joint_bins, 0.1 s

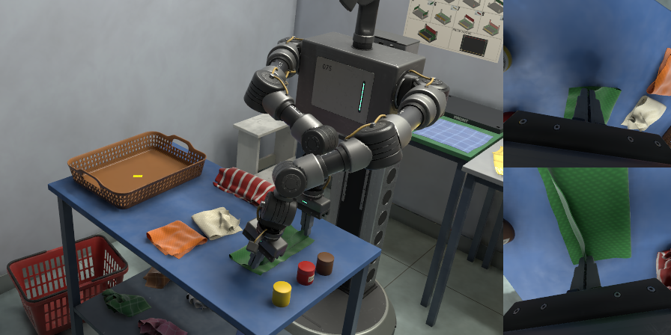R joints 91 -23 -109 71 -72 6 6, 433 140 27, 0 0 -100, 0 -100 0, 2. L joints 90 14 -115 56 -55 26 139, 659 144 28, 0 -31 -95, -1 -95 31, 2. Torso joints 703. Base. Camera 1591 918 947, -67 -58 -47, -68 73 7

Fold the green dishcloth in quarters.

128 130 130 129 131 127 128 0 128 130 129 128 128 129 128 0 128 128 128 128
